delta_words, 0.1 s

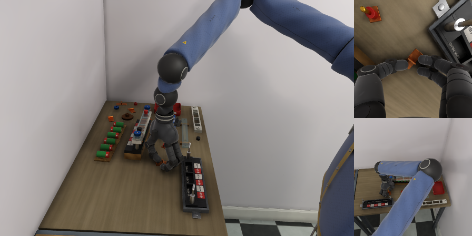R -7 606 841, 1 100 1, 73 0 -68, 20, tips 0 -22 159, 15 21 160, -15 21 160. Base. Camera 611, 3 45 89, 100 -8 0

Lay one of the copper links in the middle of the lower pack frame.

R right 0t500500500i500500500m500500500 B500500500
